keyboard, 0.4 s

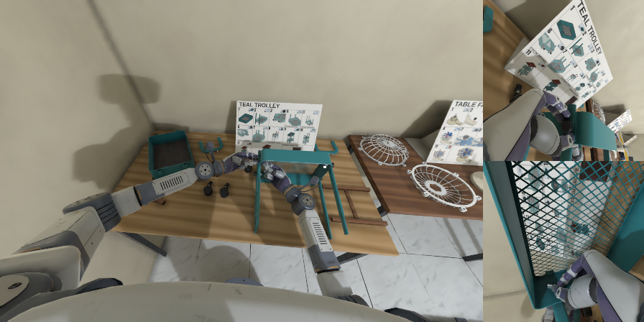R 98 532 444, -82 -45 36, 12 48 87, 0, tips 16 39 124, 16 52 126, 7 45 65, -10 42 58, -22 41 53. L 56 517 452, 100 0 -8, -7 -41 -91, 27, tips 14 -25 124, 24 -68 125, 6 -67 125, -10 -39 64, -22 -39 56. Base. Head 5 49. Camera 678, 0 76 65, 100 0 0

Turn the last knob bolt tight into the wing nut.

L> a2 w1 k33 j2 x1 index 0 1 0 little 0 0 2
